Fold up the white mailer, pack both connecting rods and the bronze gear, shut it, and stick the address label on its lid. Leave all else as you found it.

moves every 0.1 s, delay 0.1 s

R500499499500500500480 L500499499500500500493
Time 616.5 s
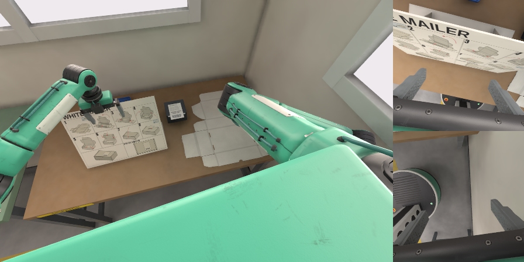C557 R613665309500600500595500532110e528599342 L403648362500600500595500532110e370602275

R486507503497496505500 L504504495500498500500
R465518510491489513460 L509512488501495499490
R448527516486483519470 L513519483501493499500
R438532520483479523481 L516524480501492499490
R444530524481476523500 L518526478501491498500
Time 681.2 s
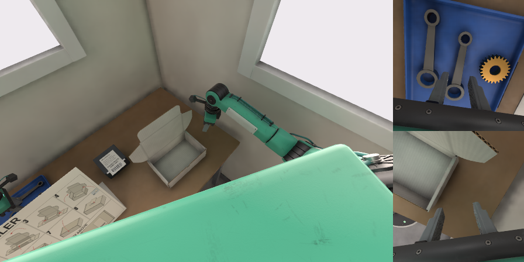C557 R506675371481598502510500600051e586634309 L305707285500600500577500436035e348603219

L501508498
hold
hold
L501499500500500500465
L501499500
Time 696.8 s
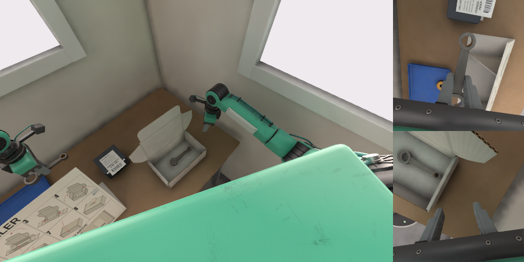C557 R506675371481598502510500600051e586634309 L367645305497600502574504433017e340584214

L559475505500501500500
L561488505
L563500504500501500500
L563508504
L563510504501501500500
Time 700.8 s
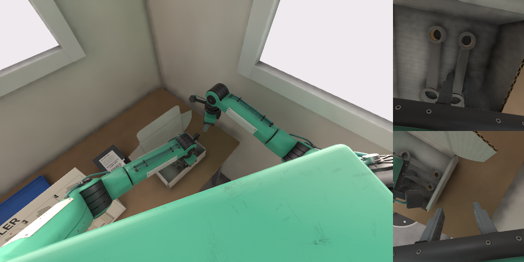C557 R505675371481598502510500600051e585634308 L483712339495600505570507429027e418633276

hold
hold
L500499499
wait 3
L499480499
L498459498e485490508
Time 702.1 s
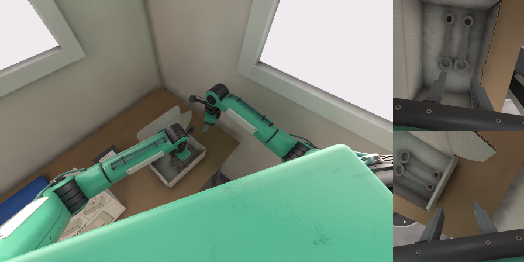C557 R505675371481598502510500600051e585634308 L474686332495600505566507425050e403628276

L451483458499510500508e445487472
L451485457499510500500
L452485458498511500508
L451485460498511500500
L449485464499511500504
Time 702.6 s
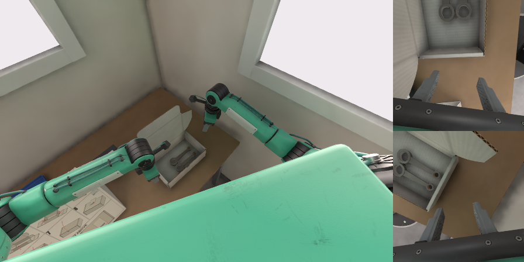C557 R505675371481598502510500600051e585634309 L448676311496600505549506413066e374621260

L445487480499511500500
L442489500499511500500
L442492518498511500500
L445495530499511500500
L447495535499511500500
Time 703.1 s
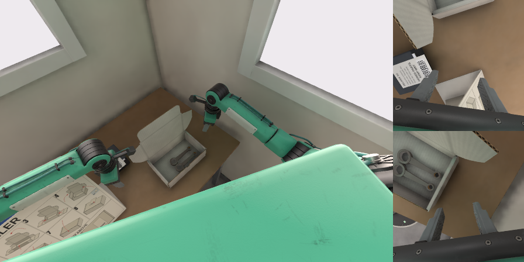C557 R506675371481598502510500600051e586635309 L417671309498600504530504405070e353605243

L448496534499510501500
L448496534500510501500
L446496531500510500500
L444500519500511500500
L443506506500512500500e492487492
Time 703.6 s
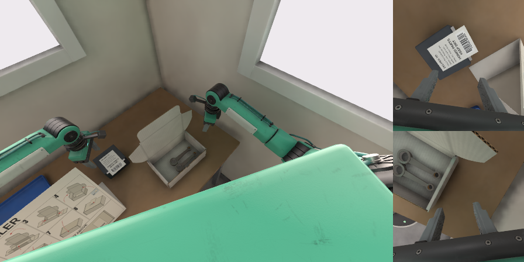C557 R506675371481598502510500600051e586634309 L387669328499600502510503401070e349595244

L447513484500512500500
L452517467500511501500
L456520458500511501500
L457520457499510500500
L457521457499510500500
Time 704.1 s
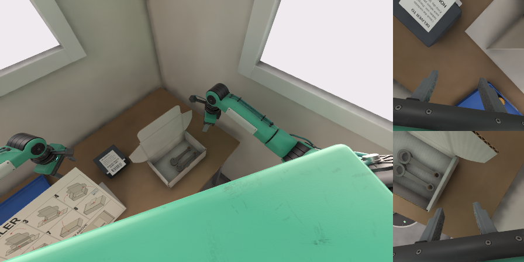C557 R506675371481598502510500600051e586635309 L359678315499600502488502401070e343589230

L458521458500510500500
L457521458500510500500
L458520458499510500500
L458519458499511500500
L459519459499510500500
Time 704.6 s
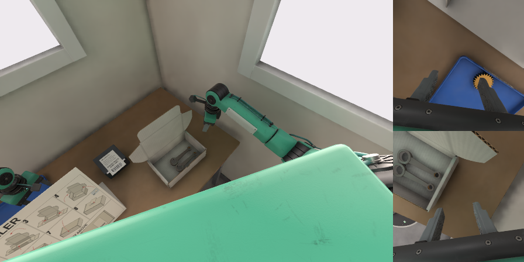C557 R506675371481598502510500600051e586634309 L335691292500600500469500405070e341584214

L464516465500508501500e499496492
L474512474500507501500
L486505485
L497501495
hold
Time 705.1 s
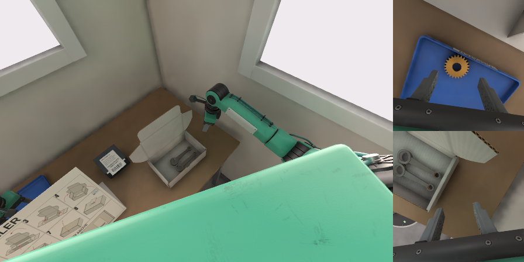C557 R506675371481598502510500600051e586634309 L320698278500600500458500409070e341582209

hold
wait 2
L503498500
L504498500
hold
hold
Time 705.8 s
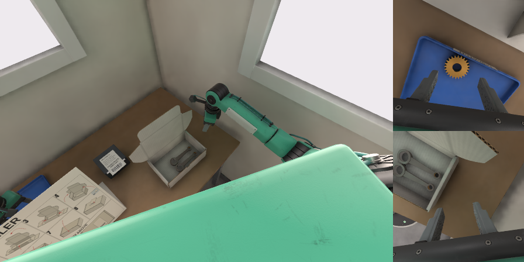C557 R506675371481598502510500600051e586634309 L321698278500600500458500409070e340582209

L502513500500506500500
L502527501500511499500
L502530501500508500500
L501525500
L501516499
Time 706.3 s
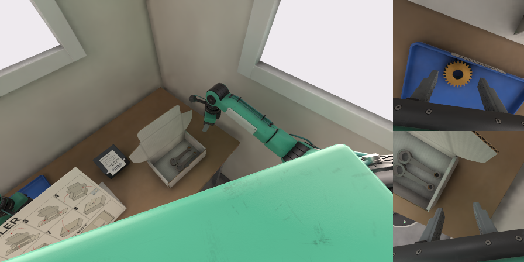C557 R506675371481598502510500600051e586634309 L321707278500600500449500414070e342589213

L501508500
L502502499500500500500
L502500499
hold
L501499500500500500460
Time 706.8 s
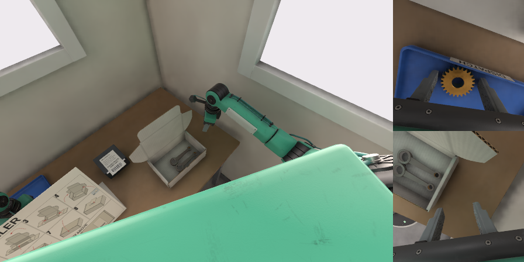C557 R506675371481598502510500600051e586634309 L321713278500600500448500414070e343592215

L501498499500500500460
L501498499500500500460
L501498499500500500490
L501498500500500500490
L501498500500500500490
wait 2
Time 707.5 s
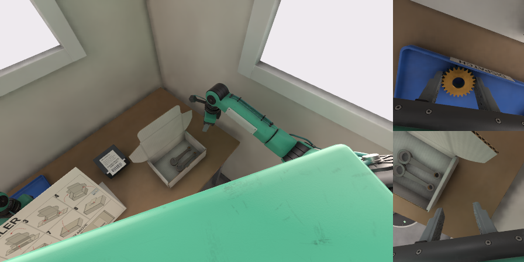C557 R506675371481598502510500600051e586634309 L321713278501600500448500414054e344592215

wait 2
L503480500
L506462503500499501500
L515453511501495501500
L527454519501492500500
L536462526500490499500
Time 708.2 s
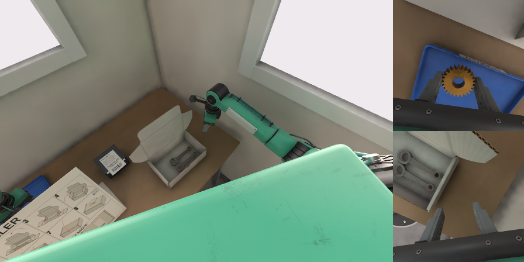C557 R506675371481598502510500600051e586635309 L326697282499600500453500412054e341585211

L541469531500488499500e498495512
L543473533501488500500e499499517
L543473533501488500500e501505517
L544474532501488500500e502508520
L544473532501487500500
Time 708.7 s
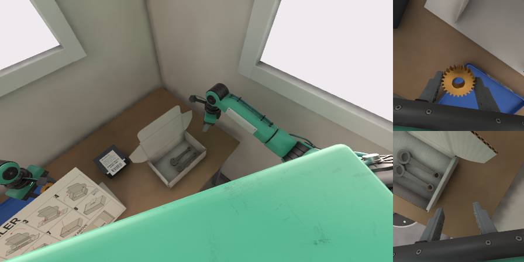C557 R506675371481598502510500600051e586634309 L348681299500600501473501404054e340582215

L544473532501487500500
L543473533501488500500
L544474532501488500500
L545475530501487500500
L549480522501486500500
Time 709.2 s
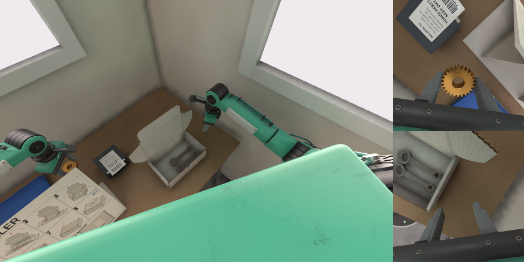C557 R506675371481598502510500600051e586634309 L372667317499600503497503400054e342587228

L554486511501486500500
L556496496501487500500e510513520
L557503485501487500500e510515514
L556507479500487500500e512519512
L555508478500487500500e514522512
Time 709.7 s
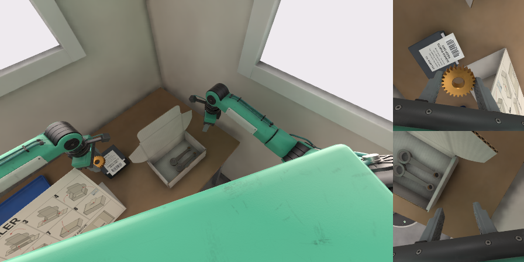C557 R506675371481598502510500600051e586635308 L401664318497600504523505403054e347594240

L555509478501488500500e516524513
L556509481501488499500
L556512490500487499500
L554516500500486500500
L551520513501487500500
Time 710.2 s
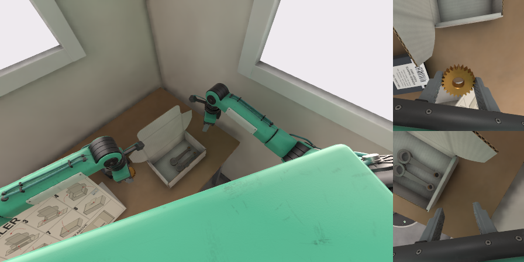C557 R506675371481598502510500600051e586634309 L432671310497600504546505412054e358608249

L548522524501488500500
L545523528501487500500
L543523528501488500500
L536518524501490500500
L527513518501492500500
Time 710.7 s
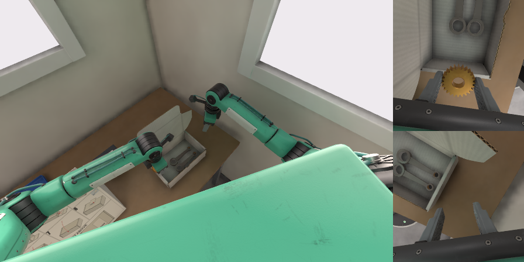C557 R505675371481598502510500600051e585634308 L457684323495600504566506425054e382624264

L514507509
L504501502501499500500
hold
hold
L499499499
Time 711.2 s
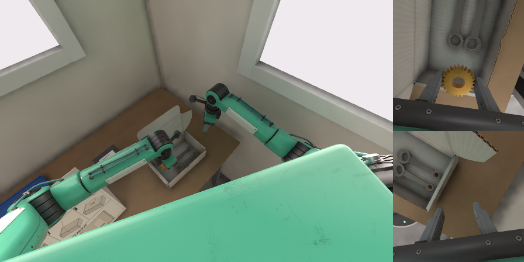C557 R505675371481598502510500600051e585634308 L463687327495600505570507429054e390627268

hold
L499499499
L498499499
hold
hold
hold
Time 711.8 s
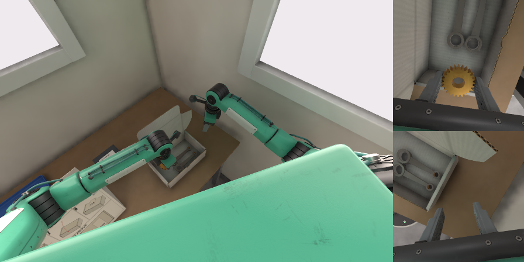C557 R505675371481598502510500600051e585634308 L462687327495600505570507429054e390627268

L500516499
L500533500e507506497
L500541499e509508496
L499541499e511509495
L499534498e510508496
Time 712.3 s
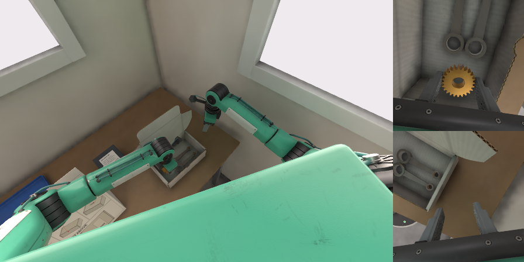C557 R505675371481598502510500600051e585634308 L462702327495600504570507429054e393630267

L500523499
L500513498
L500507499500500500513
L499502499
hold
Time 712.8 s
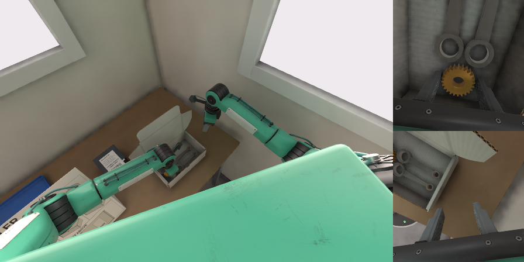C557 R505675371481598502510500600051e585635308 L462712327495600504570507429067e397633265

hold
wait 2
R498495498502495501500 L500483499
R496491498504489502500 L500466499
R496488498506485503500 L499455499501500500500
R495487497507482504500 L498450497502499500496
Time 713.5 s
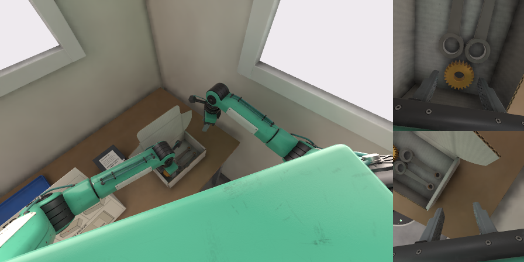C557 R504673371479598503502497600051e586634309 L462705327495600505570507429067e394631266

R494486497507481504500 L492449493504497500500e479486500
R494486497507481503500 L486450489507496499493
R493485499507482503500 L479455483510494499500
R492485502506482503500 L473460479513492500495
R490485510504482500500 L468463480513492499500
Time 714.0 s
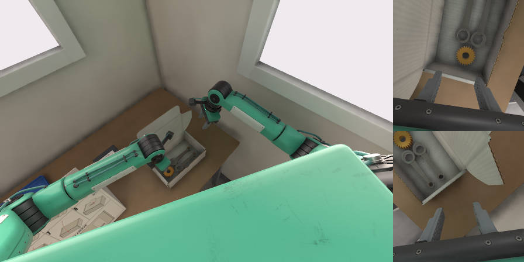C557 R501666370471595507468483593051e591630311 L456678322495599516574514435057e381625262

R488486518502484497500 L464466483510493499500
R487488524500489495500 L458472493504496498500
R488491526499494494500 L456479504497500498500
R490494523499496494500 L461486509494503498500
R494495517499497495500 L471491509494503498497
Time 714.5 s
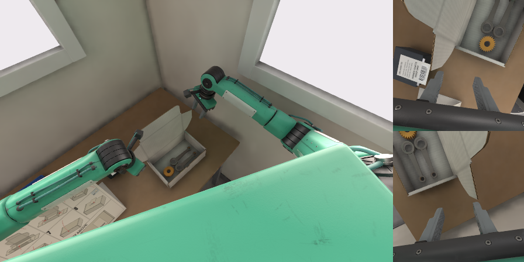C557 R495660381475597503444483581051e583624323 L436661318496596527580519444052e363615248

R497496508 L485495505496502499500
hold
L501499499500500500500
hold
hold
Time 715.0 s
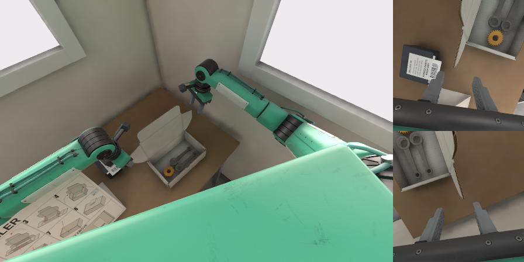C557 R493659386479598501441486580051e578621327 L428659320499598521579514440049e358610247

hold
R500500500
R500499501 L499499500 B499500500
R498499502 L498499502 B497499500
R497499502 L497499503 B495498500
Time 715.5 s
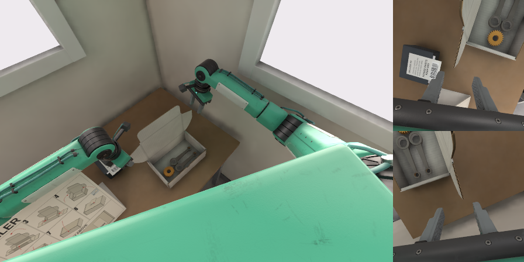C557 R493659386479598501441486580051e578621327 L427659320499598521579514440049e358610246

R497498503 L497499504 B493498499
R496498506 L496499505 B492498499
R494499507 L495499506 B491497500
R493499507 L493499507 B490496500
R493500509 L492499509 B489496499
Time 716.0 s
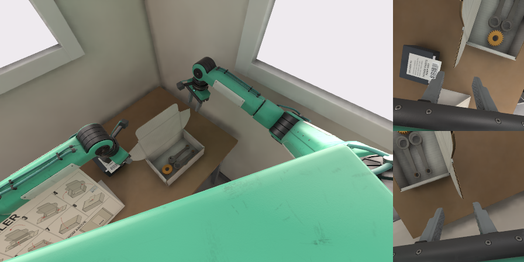C557 R491659389479598501441486580051e574620330 L425659324499598521579513440049e358609247

R493499510 L492499510e499495506 B487496499
R492499510 L492499510 B486496499
R491499510 L491499509 B486496499
R490498511 L491499510 B486496499
R489499512 L490499512500499500500 B485495499
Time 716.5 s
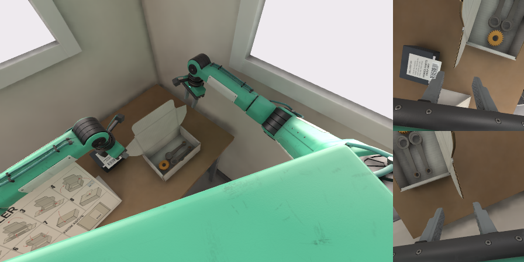C557 R486659395479598501441486580051e567618333 L420659329499598521579513440049e357607249

R490499513500499500500 L490499513 B485495500
R491499512 L491499512 B485495500
R491498511 L491499511 B485495499
R491499511 L491499511 B485496499
R491499511 L491499511 B485496499
